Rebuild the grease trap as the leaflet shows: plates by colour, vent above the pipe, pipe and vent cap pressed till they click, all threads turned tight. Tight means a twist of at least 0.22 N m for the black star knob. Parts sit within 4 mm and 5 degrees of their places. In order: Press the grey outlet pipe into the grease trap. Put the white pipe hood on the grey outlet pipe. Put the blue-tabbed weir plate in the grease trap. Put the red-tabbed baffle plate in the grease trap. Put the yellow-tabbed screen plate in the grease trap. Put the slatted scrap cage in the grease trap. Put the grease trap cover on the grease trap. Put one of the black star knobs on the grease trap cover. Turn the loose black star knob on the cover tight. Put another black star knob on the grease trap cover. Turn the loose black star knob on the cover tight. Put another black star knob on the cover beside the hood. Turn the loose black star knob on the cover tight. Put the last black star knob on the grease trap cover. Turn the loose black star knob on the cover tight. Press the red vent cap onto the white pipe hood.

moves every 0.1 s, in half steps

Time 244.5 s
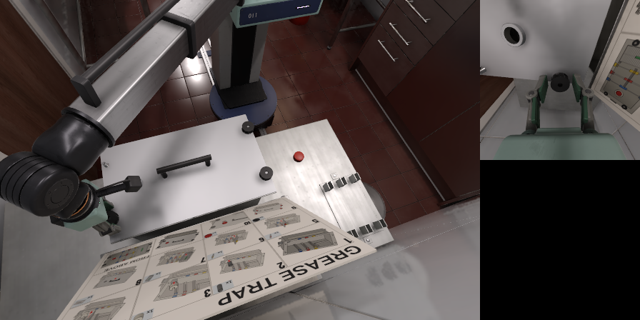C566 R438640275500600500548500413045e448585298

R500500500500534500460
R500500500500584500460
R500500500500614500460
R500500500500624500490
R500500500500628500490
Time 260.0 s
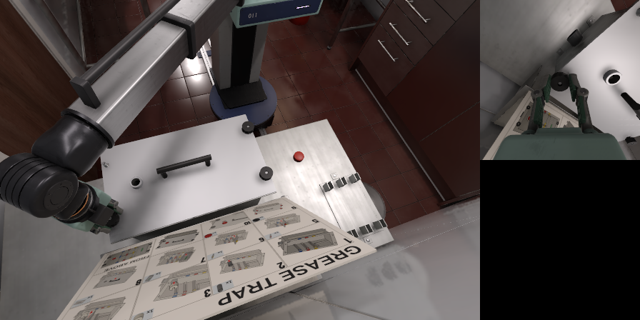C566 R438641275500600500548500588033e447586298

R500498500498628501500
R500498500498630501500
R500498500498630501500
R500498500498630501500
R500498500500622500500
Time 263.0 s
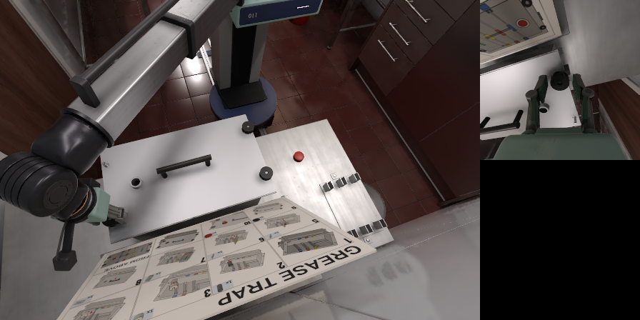C566 R438640275500600500401500484046e447586298

R500500500500364500500
R500500500500362500500
R500500500498362501500
R500500500498362501500
R500500500500364500500
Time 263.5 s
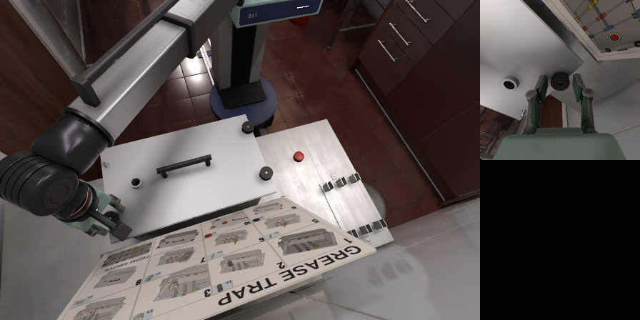C566 R438640275500600500464500407046e447586298

R500500500500364500500
R500500500500364500500
R500500500500370500500
R500502500500410500500
R500502500500464500460
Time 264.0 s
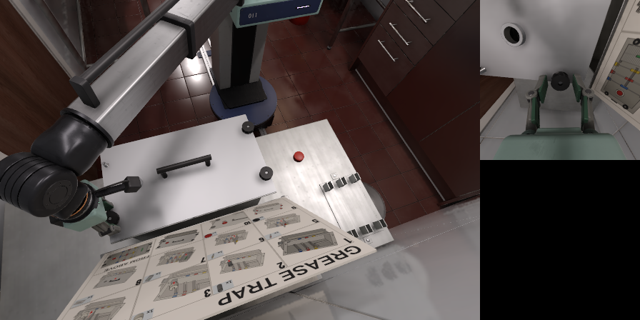C566 R438641275500600500549500413046e447586298

R500502500500532500460
R500500500500584500460
R500500500500614500500
R500500500500624500467
R500500500500628500500
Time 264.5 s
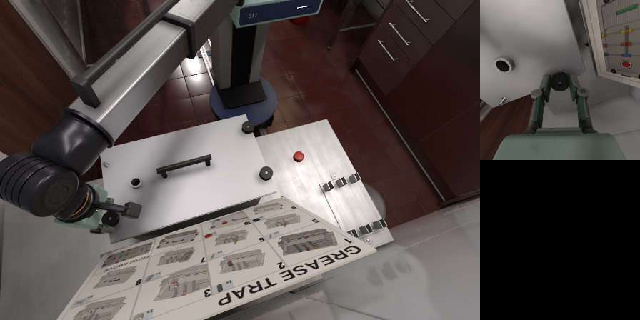C566 R438641275500600500484500401033e447586298

R500500500500628500500
R500500500500628500500
R500500500500628500500
R500500500500628500500
R500500500500630500500
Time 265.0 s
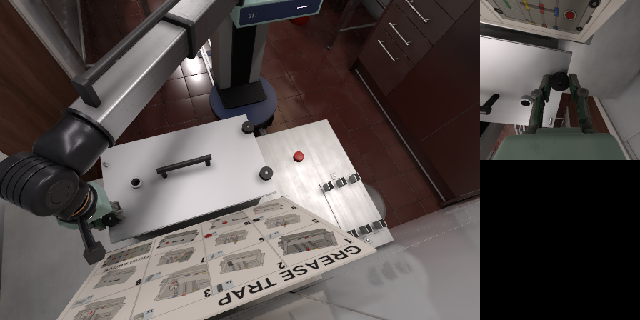C566 R438641275500600500410500457033e447586298

R500500500500630500500
R500500500500630500500
R500500500500628500500
R500500500499628498500
R500500500499628498500
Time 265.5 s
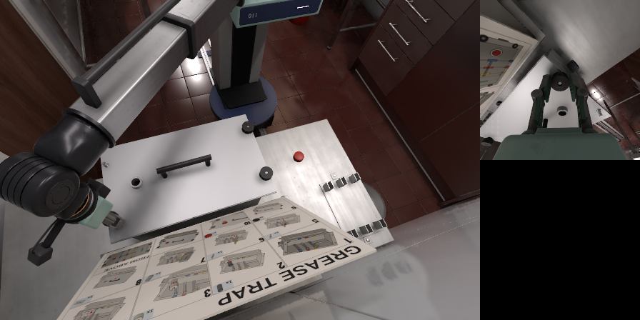C566 R438641275500600500413500550033e448586298

R500500500499628498500
R500500500499628498500
R500500500499630498500
R500498500499630498500
R500498500499628498500
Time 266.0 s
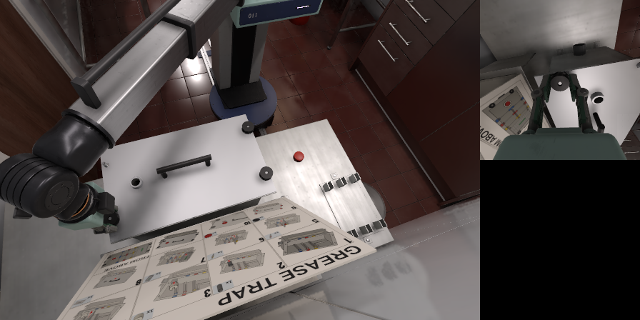C566 R438641275500600500492500600033e447586298

R500498500500628500500
R500498500500628500500
R500498500500630500500
R500498500500630500500
R500498500500628500500
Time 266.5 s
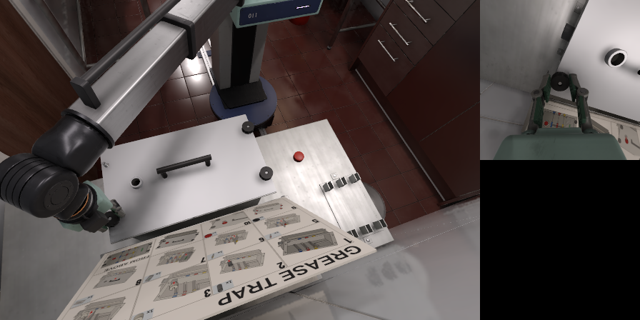C566 R438641275500600500578500563033e447586298

R500498500500628500500
R500498500500628500500
R500498500500622500500
R500498500500586500500
hold
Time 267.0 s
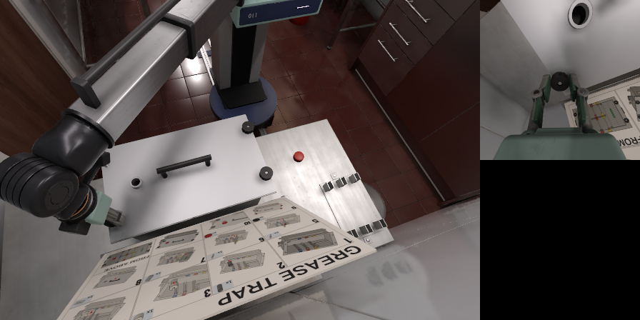C566 R438641275500600500599500485033e447586298

R500498500500516500500
hold
hold
hold
R500498500500490500513
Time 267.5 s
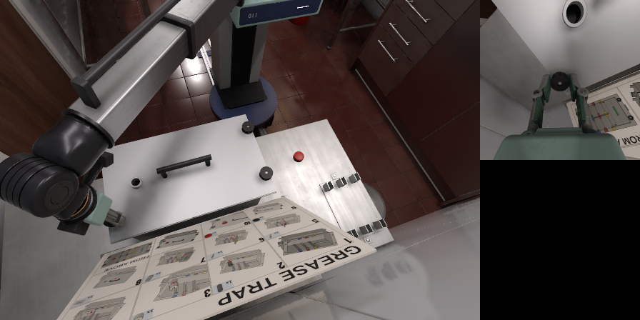C566 R438641275500600500598500481033e447586298

R500498500500476500500
R500498500500438500500
R500498500500402500500
R500500500500376500500
R500500500500366500500
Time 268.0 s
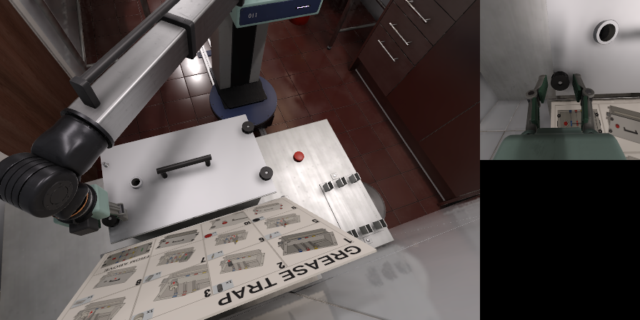C566 R438640275500600500591500541046e447586298

R501502502500364500500
R500502500500364500500
R500500500500364500500
R500500500500362500500
R500500500500362500500
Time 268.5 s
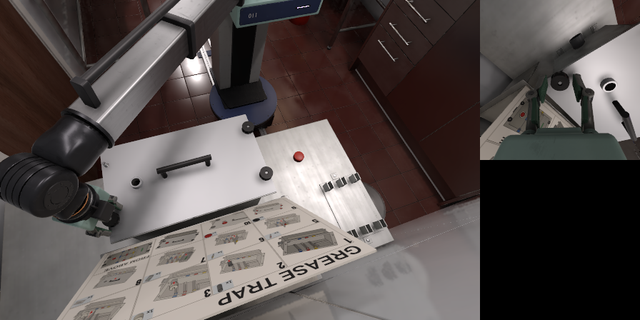C566 R438641275500600500522500597046e447586298

R500500500500362500500
R500500500500364500500
R500500500500364500500
R500500500500364500500
R500500500500362500500
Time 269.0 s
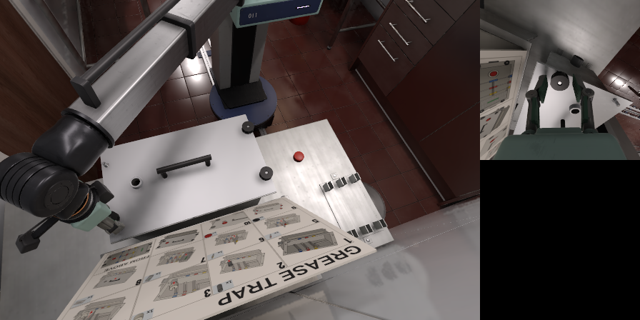C566 R438641275500600500428500569046e447586298

R500500500500362500500
R500500500500362500500
R500500500500364500500
R500500500500364500500
R500500500500364500500
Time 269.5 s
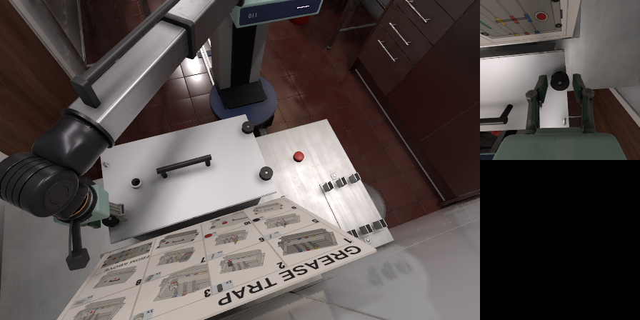C566 R438641275500600500407500464046e447586298

R500500500500362500500
R500500500500362500500
R500500500500364500500
R500500500500364500500
R500500500500364500500
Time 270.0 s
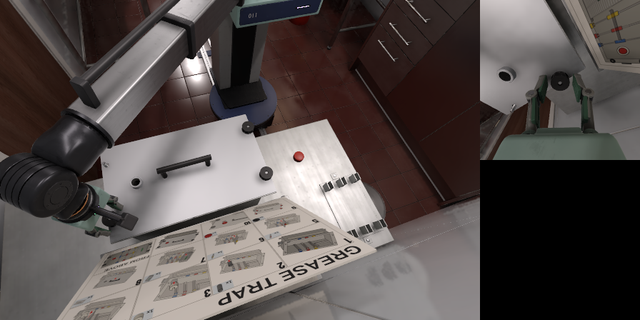C566 R438641275500600500483500401046e447586298

R500500500498362501500
R500500500498370501500
R500500500500410500500
R500500500500464500460
R500502500500530500460
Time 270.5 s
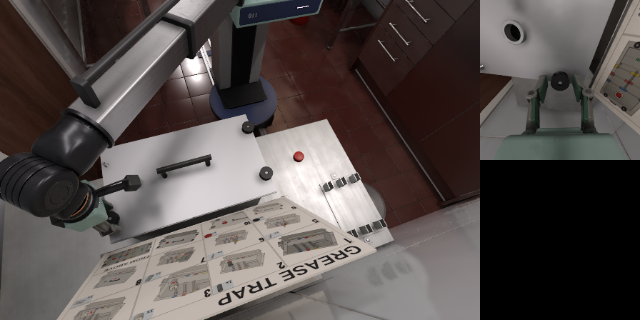C566 R438641275500600500548500412046e447586298

R500502500500582500460
R500500500500614500460
R500500500500624500490
R500500500500626500490
R500500500500628500490
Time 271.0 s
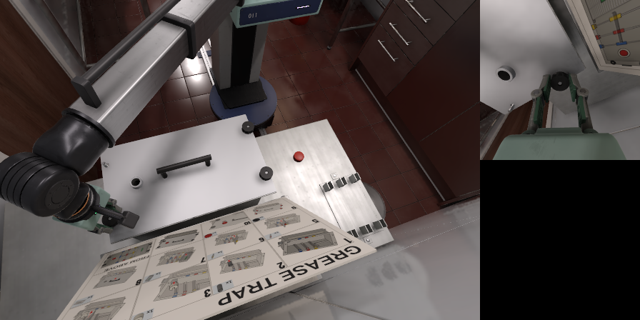C566 R438641275500600500476500403033e447586298

R500500500500628500500
R500500500500628500500
R500500500500628500500
R500500500499628498500
R500500500499626498500
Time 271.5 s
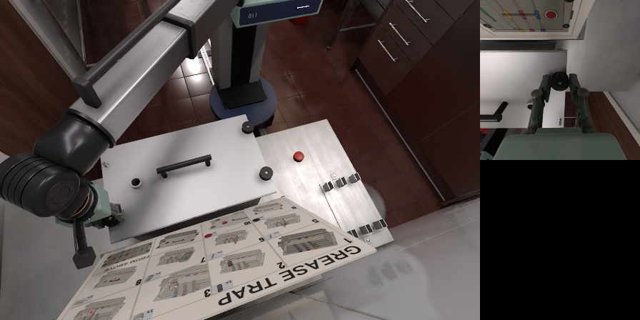C566 R438641275500600500404500474033e448586298

R500500500499626498500
R500500500499628498500
R500500500499628498500
R500500500499628498500
R500500500499628498500
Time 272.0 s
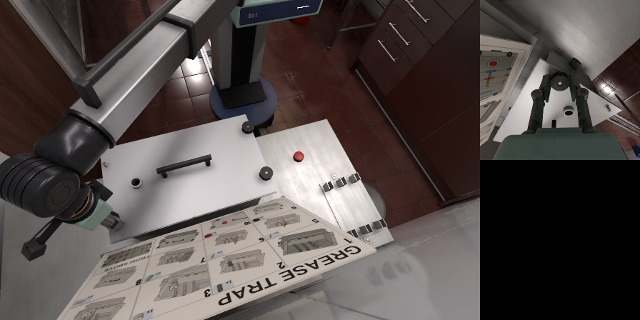C566 R438641275500600500423500564033e448586298

R500500500499628498500
R500500500499626498500
R500500500499626498500
R500498500498628501500
R500498500498628501500
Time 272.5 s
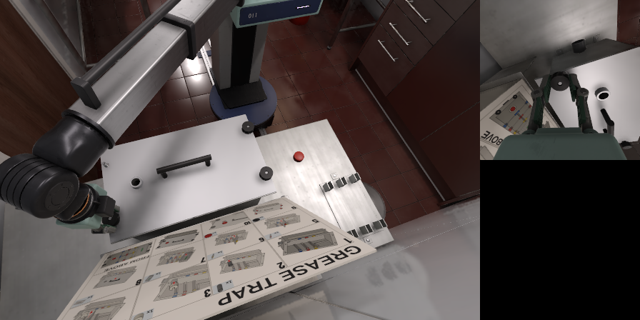C566 R438641275500600500508500600033e447586298

R500498500498628501500
R500498500498626501500
R500498500498628501500
R500498500498628501500
R500498500500620500500
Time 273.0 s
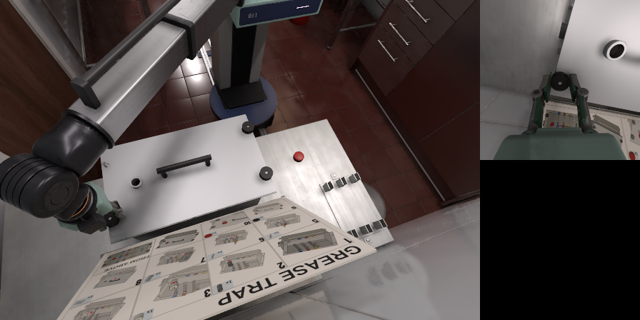C566 R438641275500600500586500552033e447586298

R500498500500586500500
hold
hold
hold
hold
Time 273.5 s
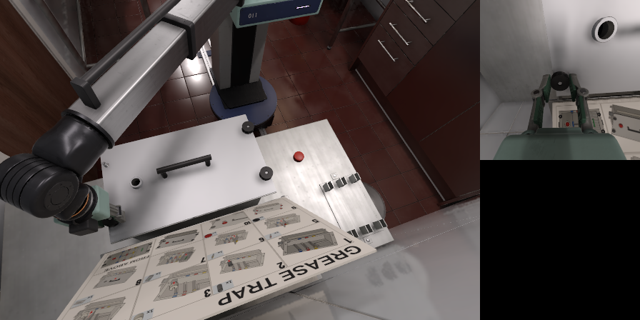C566 R438641275500600500596500527033e447586298

R501498502500504500519
hold
hold
hold
hold
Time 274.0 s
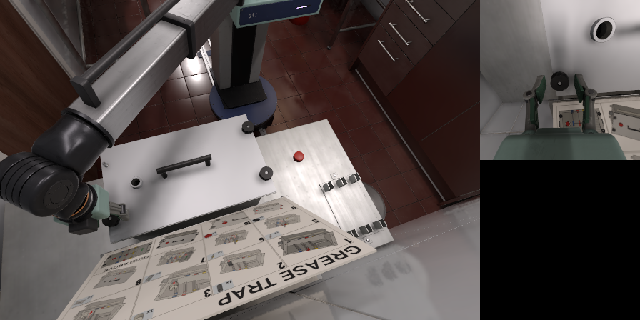C566 R438641275500600500597500526052e447586298

hold
R500496500
R500476500
R502454506499500502500
R509438533499496511500
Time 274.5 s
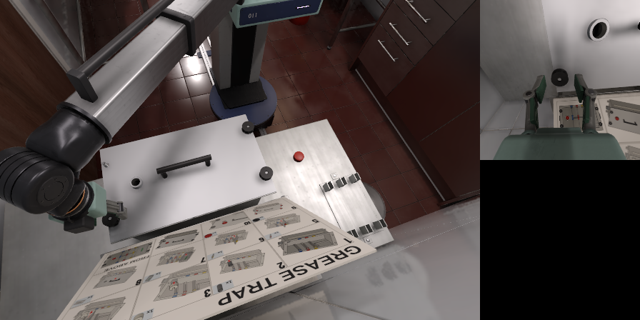C566 R438636275499600500597501525052e447583298

R519436567498490521500
R528448600494486531500
R534464619493484535500
R542474625493480535500
R554478624495478533500
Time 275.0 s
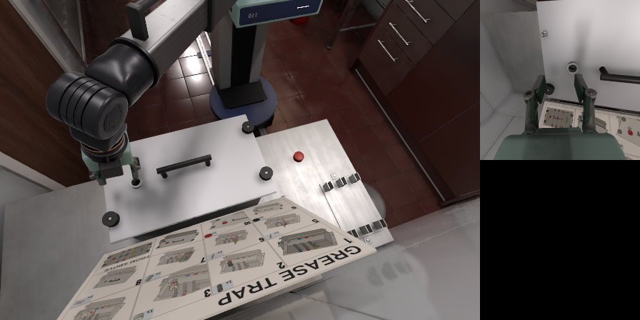C566 R445626298477597494590523536052e464575321

R573482612497474526500
R590486599499472519500
R610490579504470507500
R624496563510468497500
R631500546514466492500
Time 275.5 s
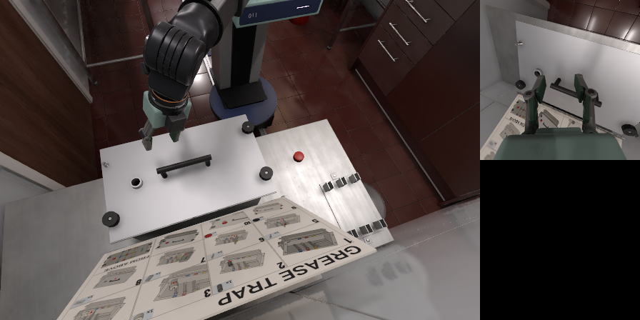C566 R467624317471595489578530555052e488575346

R635502537518466489500
R638502532519466486500
R640502531521466486500
R639504529521466488500
R639506527521466488500
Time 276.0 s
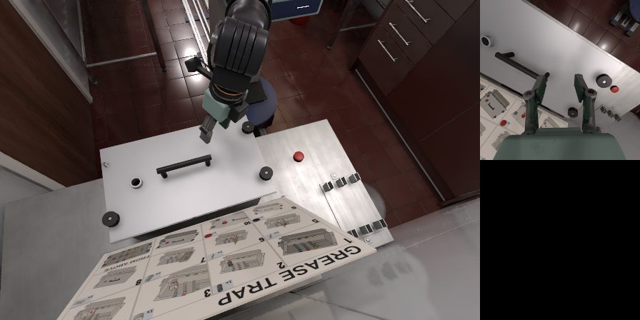C566 R497624324481598497562514577052e509574350

R640514523522464490500
R637524515520464490500
R634540504518462491500
R626554491514462490500
R616570477512462490500
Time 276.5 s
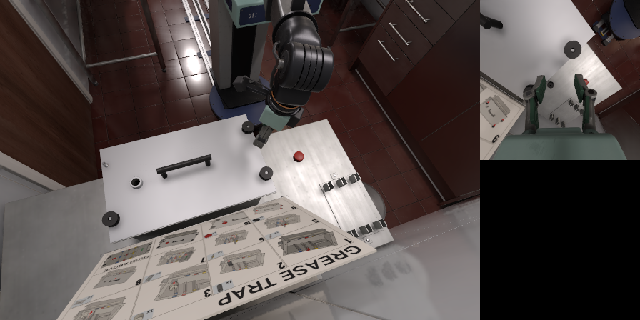C566 R526632326487599506538499592052e531579348

R603584467508464492500
R589596454504466491500
R573604444501470489500
R557608436497472488500
R544612429494476487500
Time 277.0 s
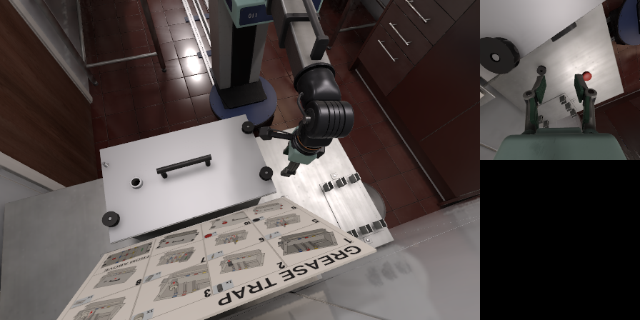C566 R543654315492600506515496599052e545596338

R532612429492478488500
R524610429492480488500
R514592440493484490500
R509568452493490491500
R504542472
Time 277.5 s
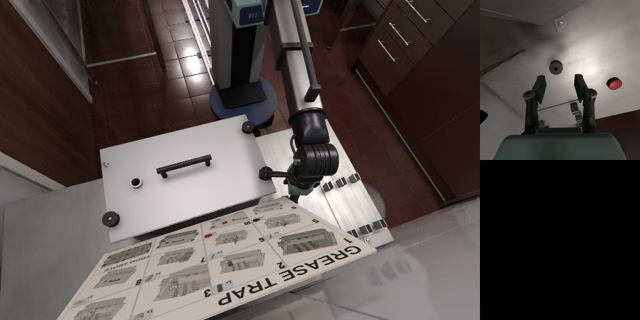C566 R548674301499600501503499600052e546614327

R502522485
hold
R499502498500498500500
R500500500
hold
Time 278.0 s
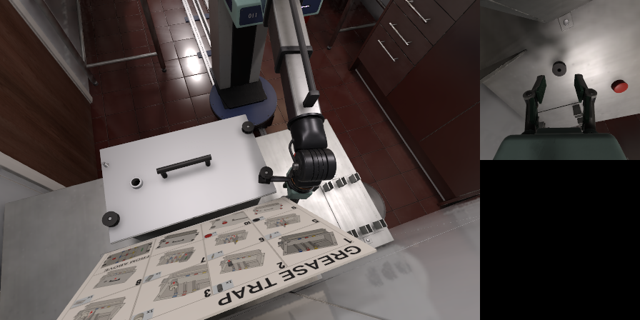C566 R548676300500600500502500600052e545617325

hold
hold
hold
hold
hold
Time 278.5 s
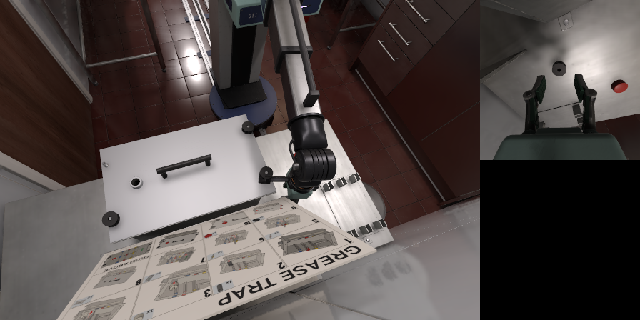C566 R548676300500600500501500600052e545617325

R501518498
R501538498
R501552498499502498500
R501556498
R499552498
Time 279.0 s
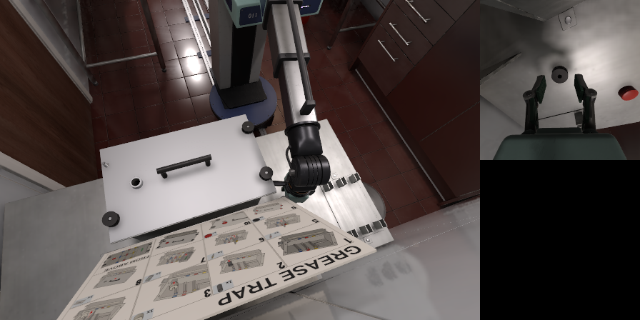C566 R548685300501600500502500600052e545624325

R499544498
R500530500
R500518500
hold
hold
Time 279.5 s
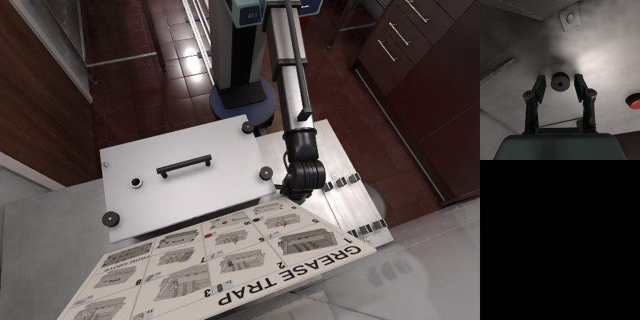C566 R548690300501600500502500600052e545629324

hold
R500500500498500501460
R500500500500500500460
R500500500500500500460
R500500500500500500466
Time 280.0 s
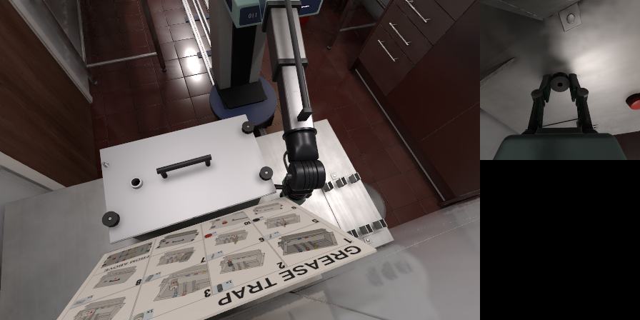C566 R548690300501600500502500600032e545629324

hold
hold
hold
hold
R500478500
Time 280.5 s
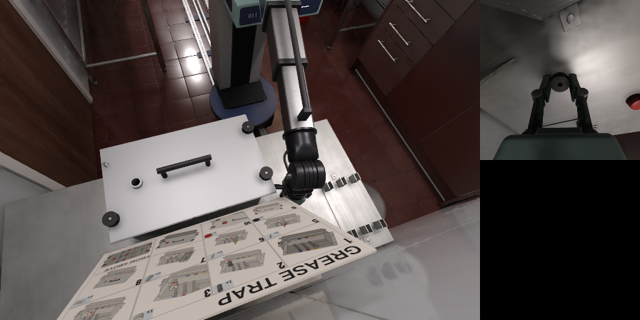C566 R548690300500600499502501600032e545629325

R499452502501498502500
R496422509501492504500
R493404519502484508500
R485398529501472510500
R481400536500464515500
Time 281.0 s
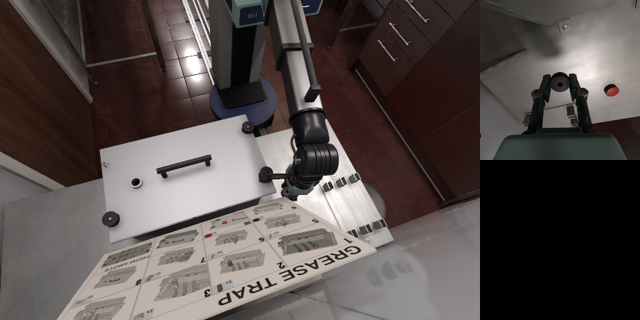C566 R546672303496600500491500600032e546615327

R479404543499458517500
R479406543499456519500
R477408544499456519500
R477408544497456518500
R475408543494456516500
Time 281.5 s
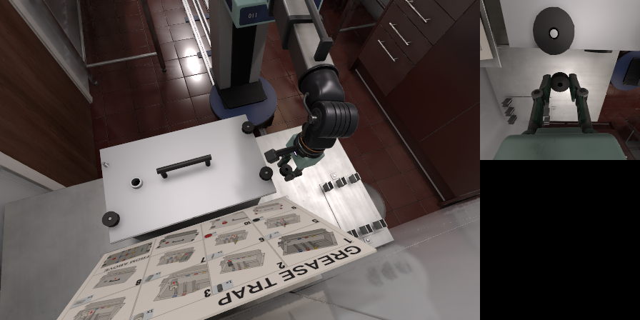C566 R542651312484598494459499591032e548598339

R472412541494456516500
R467416536494456514500
R459422532495456512500
R450430529494456510500
R443438525496454507500
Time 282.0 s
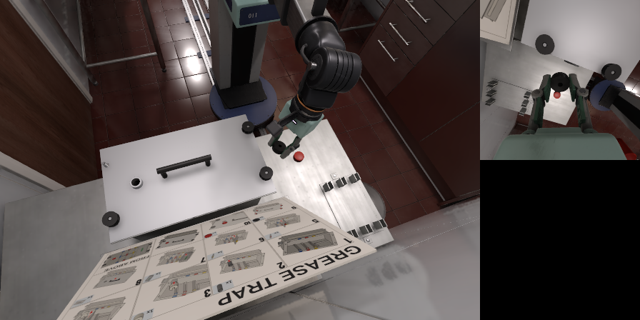C566 R534635319479596484434498575032e544584353

R435448519495454505500
R427456512497454505500
R417464507501454502500
R407474501502452501500
R397484496504452499500
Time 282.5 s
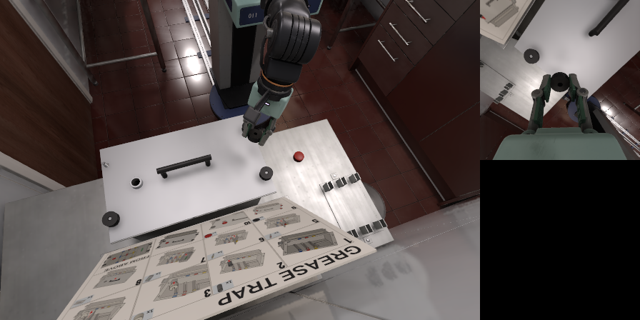C566 R518625322484596476412497547032e527576360

R390494492506454498500
R380502488508454498500
R375510484510454497500
R370514481512454499500
R369516479512454499500
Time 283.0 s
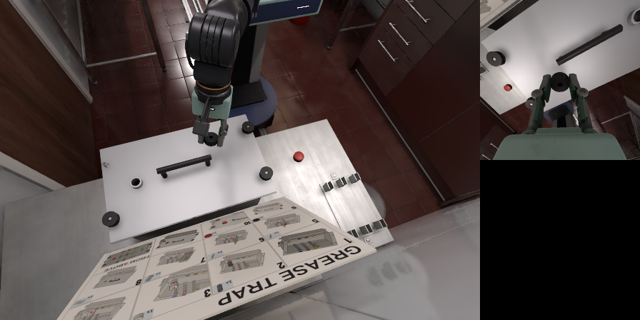C566 R489626319495598479401497510032e500576356

R369516479513454501500
R370516481513454501500
R370516481513456501500
R369516479513456503500
R367516479511454503500
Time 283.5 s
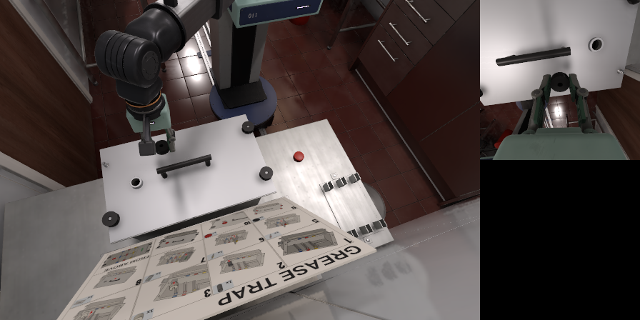C566 R463630315500599487402498479032e472577345

R369516479512454505500
R374514480512454505500
R382510481512454505500
R400500485510454506500
R421490485507454504500
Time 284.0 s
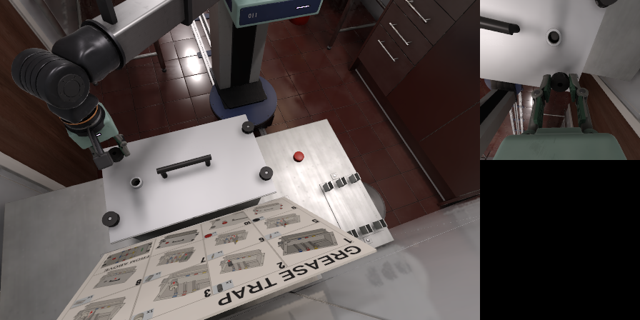C566 R435632310500600496418498443032e448579335

R440486488507456502500
R456488490507460502500
R469508494505472503500
R482526497502482501500
R491530498
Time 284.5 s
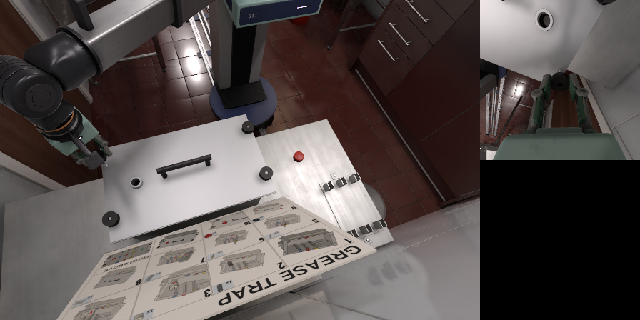C566 R427633308500600500433500425032e439579330

R498520499
hold
hold
hold
hold
R499508498
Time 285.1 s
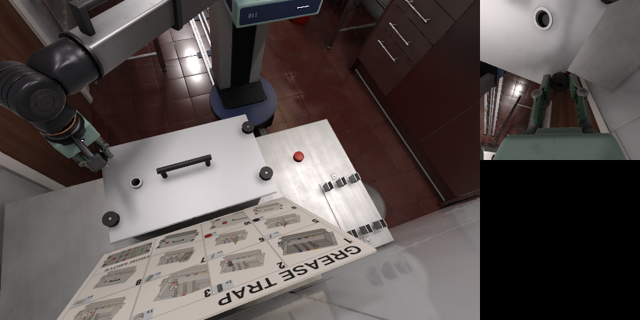C566 R427635308500600500434500425032e439581330

R498516499501500502500
R498524499
R500526500
R500518500
hold
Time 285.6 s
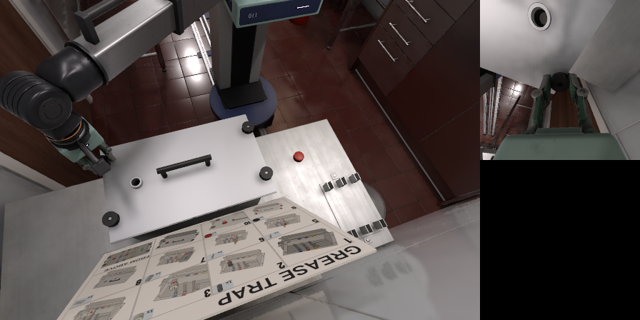C566 R426639308499600500434499425032e439585330

hold
hold
R500506500
R500510500500506500500
R500510500500542500500
R500506500500584500500
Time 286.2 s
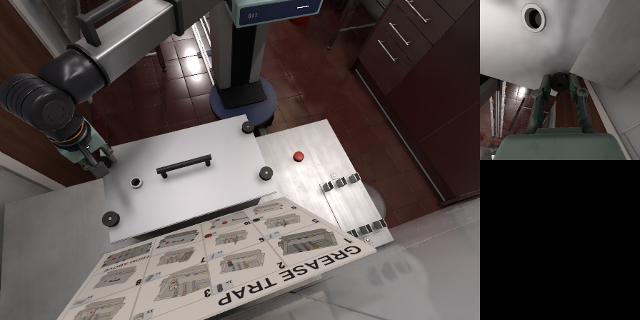C566 R426641308499600500424499435032e439586330

R499500498500614500500
R499500498498626501500
R499500498498628501500
R499500498498630501500
R498500499498630501500
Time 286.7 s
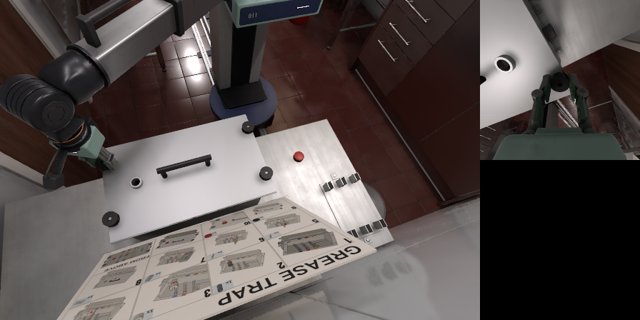C566 R427641308499600501403499523032e439586329

R498500499498630501500
R498500499496630501500
R498500499496630501500
R498500499496630501500
R498500499499630502500
